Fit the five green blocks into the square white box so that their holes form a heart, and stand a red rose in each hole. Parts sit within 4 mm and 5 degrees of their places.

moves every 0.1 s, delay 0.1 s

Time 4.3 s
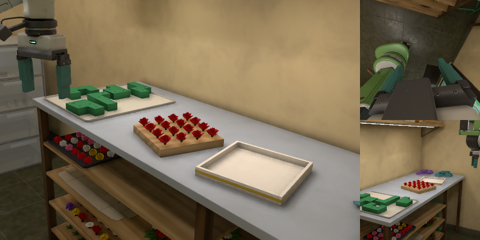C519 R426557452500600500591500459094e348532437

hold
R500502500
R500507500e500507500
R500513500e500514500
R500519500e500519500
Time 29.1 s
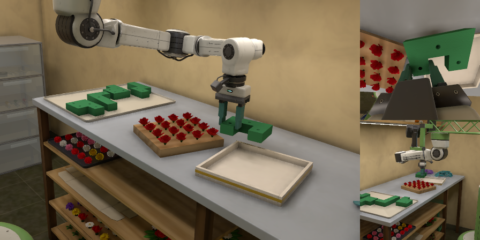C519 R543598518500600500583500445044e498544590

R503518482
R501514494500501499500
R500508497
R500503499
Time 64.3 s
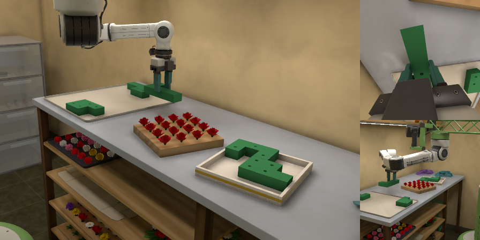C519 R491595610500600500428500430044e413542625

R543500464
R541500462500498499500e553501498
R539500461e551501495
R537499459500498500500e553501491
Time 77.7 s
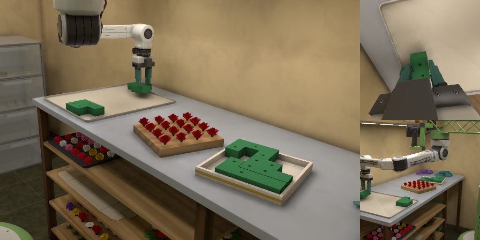C519 R463600667500600500428500431042e394540620

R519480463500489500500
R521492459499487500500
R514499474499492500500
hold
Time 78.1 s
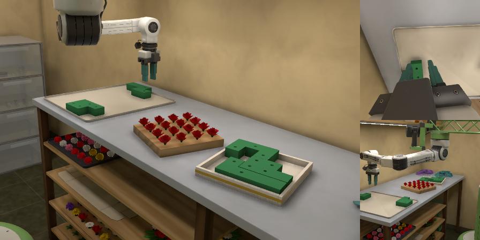C519 R471595653500600500439500421041e394540621

R500500500
R499500501500500500517
R495499510500502500500
R490501521500505500500
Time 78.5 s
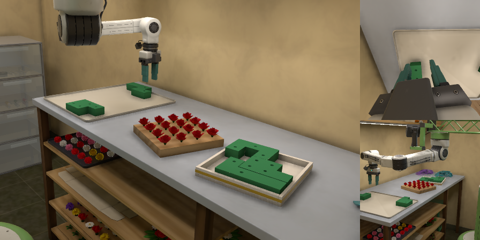C519 R470595653500600500439500421054e394540621

R485511530500508500500
R483522533500509500500
R487526524500506500500
R495523510
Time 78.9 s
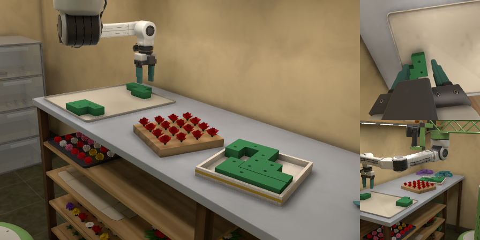C519 R463603666500600500430500428058e395543620

R499516502e502505500
R500510501
hold
hold
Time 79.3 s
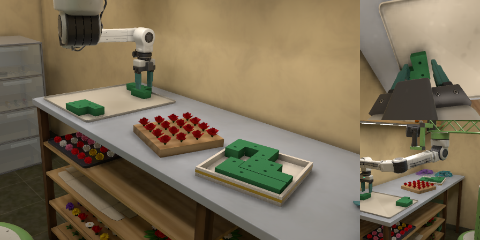C519 R463608667500600500430500429058e395545620

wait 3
R500501499
R500503499
R500505499500499500500
R501505500
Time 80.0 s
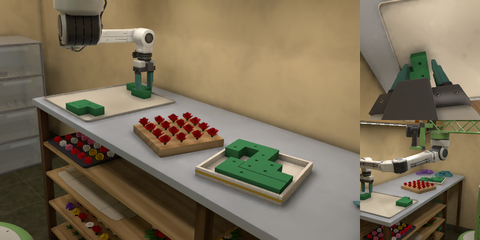C519 R463608667500600500430500428058e395546620

R501505500
R500506499
R500506499500500500482
R500504500
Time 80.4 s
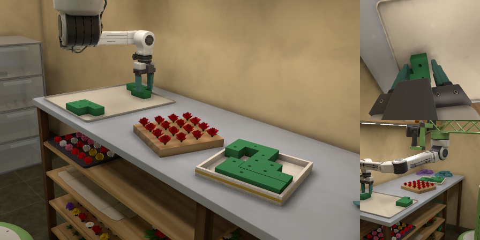C519 R463611667500600500431500428058e395547620

R500502500
hold
hold
hold
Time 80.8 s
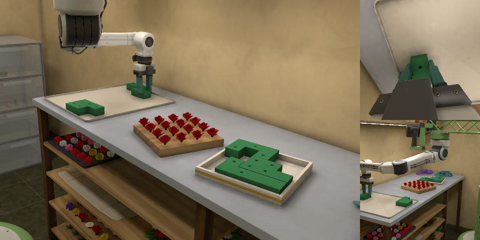C519 R463612667500600500431500428044e396548620

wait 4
R500493500
R500486500
R500478500
R501473498500499500500
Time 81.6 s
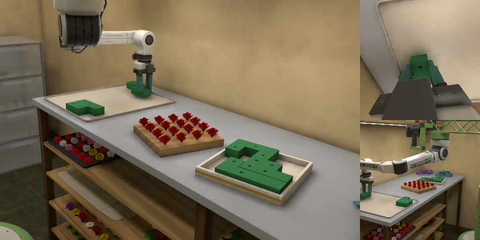C519 R463608667500600500431500428044e395545620

R506468488500496500500e499483503
R513470476500493500500e498484502
R519480463500490501500e502492502
R523492455499487500500e504502501
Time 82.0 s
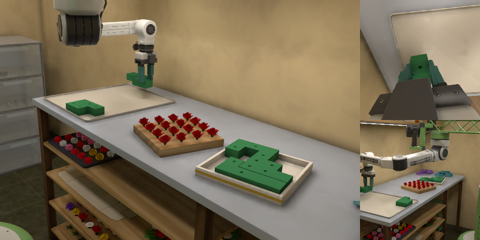C519 R467596660500600501436501423044e395540621

R525498452499486500500e509505502
R526500451500485500500e513505503
R526500451500485500500
R525500451499486500500
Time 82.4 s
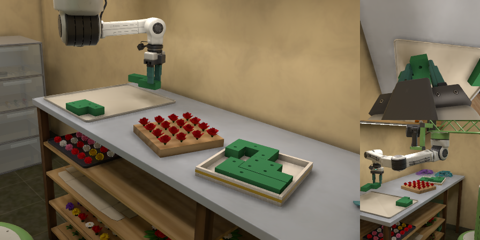C519 R479595639500600501454501411044e399542622

R526500451499486500500
R526500451500485500500e528507504
R526500452500485500500e530505504
R526500452499486500500e534506503
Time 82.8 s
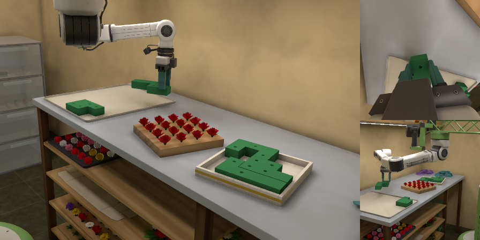C519 R490595619500600501474500403044e411545624

R525499451499486500500e536507502
R525499451500485500500e539504501
R526500452500485500500e543492501
R526500452500486500500e545491499
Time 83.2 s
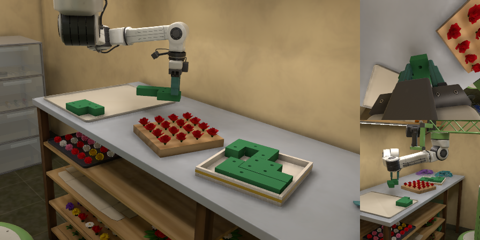C519 R502595598499600500496500400044e428545625

R525499451500486500500e547498495
R525500451499485499500e547503491
R526500452499485499500
R526499452500486500500
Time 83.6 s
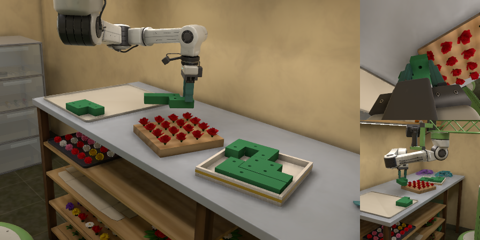C519 R514595577500600500517500402044e449546622

R525500451500486500500
R525500451500485500500
R525500452500485500500e548501474
R526499452500486500500e546498472
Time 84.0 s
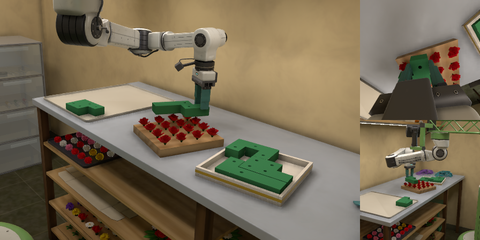C519 R526595556499600500538500408044e471547613

R526499452500486499500e543500469
R526500451500486499500e541503465
R525500451500486499500e539501463
R525500452500485500500e536499462
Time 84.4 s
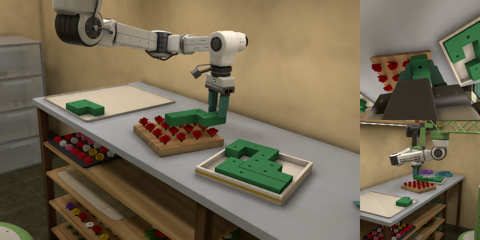C519 R536595538500600500555500416044e486548602

R526499452499485500500e534497459
R526500451499486499500
R525502452500486499500
R523506455500487499500
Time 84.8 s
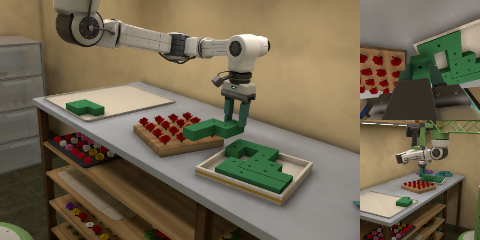C519 R549595515499600500573500432044e504547580

R516512469500491499500
R509516484500495499500
R504513494
R501507497
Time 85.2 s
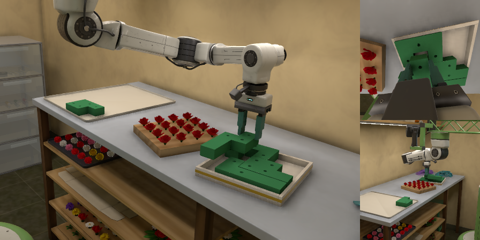C519 R556600503500600500581500442044e508550570

hold
R500500500
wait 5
R500500501
R500502501
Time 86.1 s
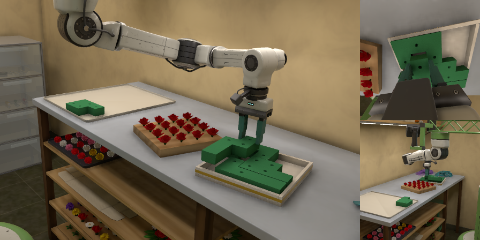C519 R556601503500600500581500441044e508550570

R500503501
R500504500
R500505500
R500506500e500500500
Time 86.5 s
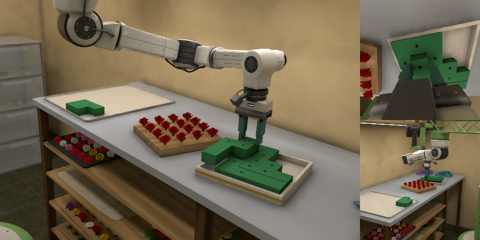C519 R556603503500600500581500441044e508551570

R500505500
R500504500
R500505500
R500505500
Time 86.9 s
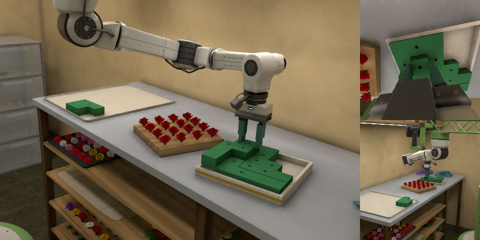C519 R556605503500600500581500441044e508551570

R500506500
R500506500
R499505500
R499504499
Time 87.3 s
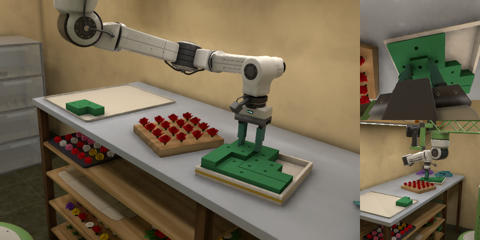C519 R556608503500600500581500441044e508553570

R500504499
R500503500500500501510
hold
R500500500500500500500
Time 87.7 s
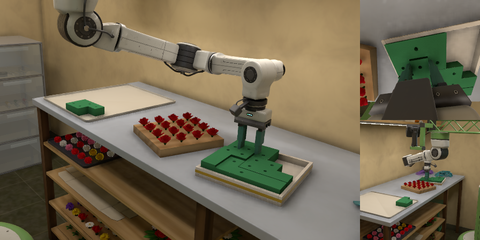C519 R556610503500600500581500441044e508554570

hold
hold
hold
hold
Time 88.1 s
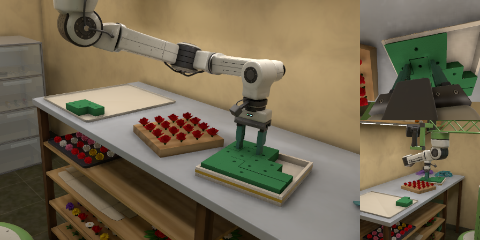C519 R556610503500600500581500441054e507554570

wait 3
R500492500
R500484500
R500480500
R500482500
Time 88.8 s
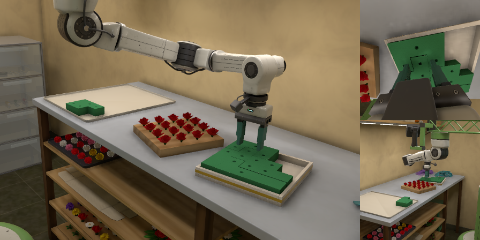C519 R556604503500600500581500441054e508551570

R500489499
hold
R500499500
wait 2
B498497500
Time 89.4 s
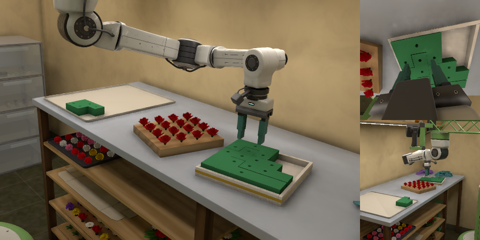C519 R556601503500600500581500441054e509550570

B493493500
B489487500
B485482501
B481478501
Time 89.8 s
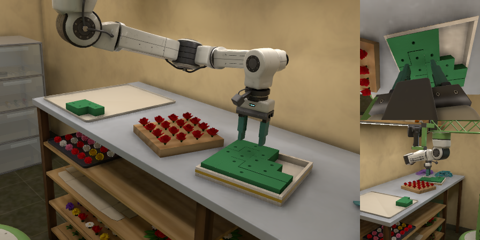C519 R556601498500600500581500441054e509550563

B477474500
B473470500
B470467501
B468464501
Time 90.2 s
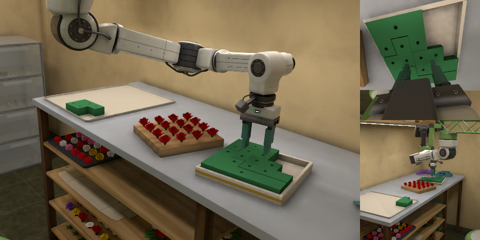C519 R557601481500600500581500442054e509550546

B467462501
B466461501
B465460501
B465460501
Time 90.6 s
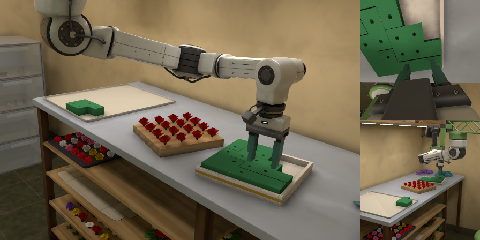C519 R557601459500600500581500442054e509550523

B466461500
B467463500
B469465501
B472467501
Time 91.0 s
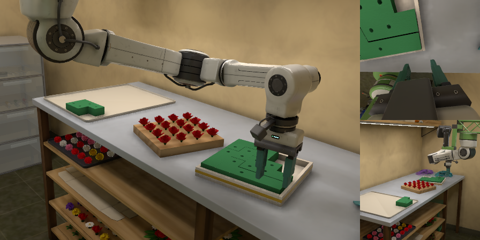C519 R558601436500600500581500442054e510550501

B475470500
B478475500
B481479501
B485484501
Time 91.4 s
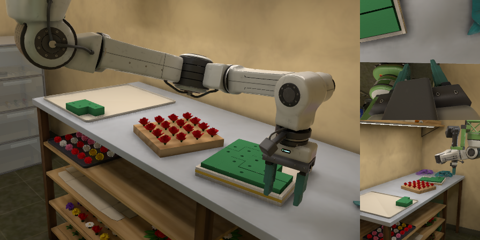C519 R558601420500600500582500442054e510550485

B490489500
B495494500
hold
hold
